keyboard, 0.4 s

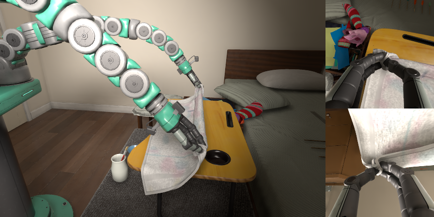R 93 312 479, 68 72 -12, 18 0 98, 0, tips 0 -8 145, 12 7 145, -12 6 147. L 184 302 1050, 60 80 0, 0 0 -100, 0, tips 0 16 145, 12 0 146, -12 0 145. Camera 661, 0 38 92, 100 1 0

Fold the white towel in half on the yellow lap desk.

-
